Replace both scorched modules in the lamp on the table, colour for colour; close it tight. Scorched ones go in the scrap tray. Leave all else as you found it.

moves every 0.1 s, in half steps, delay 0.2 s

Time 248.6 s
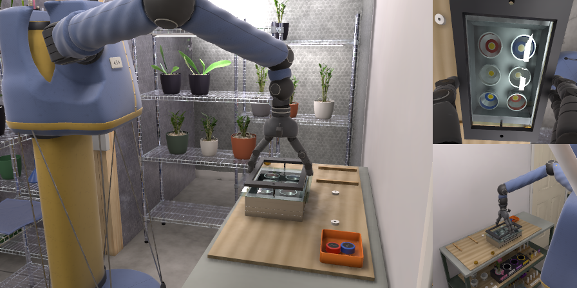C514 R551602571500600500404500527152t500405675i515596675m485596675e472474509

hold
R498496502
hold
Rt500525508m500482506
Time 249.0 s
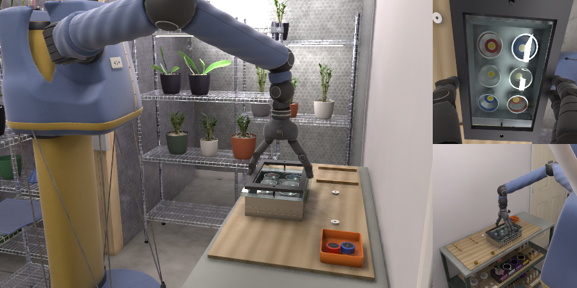C514 R551603571500600500404501527152t500405675i515596675m485596675e472474509

hold
R498502502
R498514502
R498520502
R498518502
R498510502
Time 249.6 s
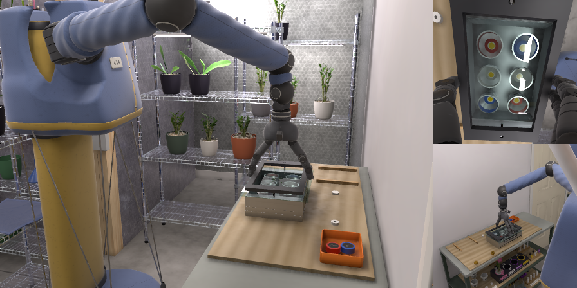C514 R551607571500600500404500527152t500405675i515596675m485596675e473477509

hold
hold
R498500500t500512505i500490504m500491504
Rt500501500i500501500m500501500
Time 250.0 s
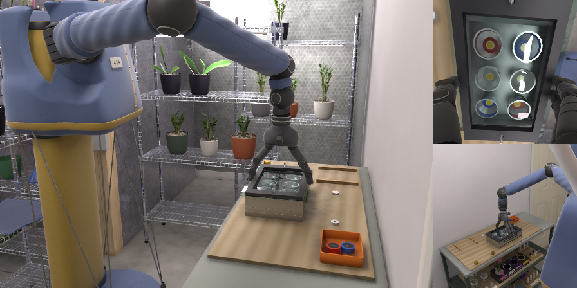C514 R551608571500600500404500527152t500404674i515596675m485596675e473478509

Rt500499499i500502499m500502499
Rt500497498i500502498m500502498
R497498503t500496498i500503498m500503498
Rt500493495i500505496m500505496
Rt500493495m500506496
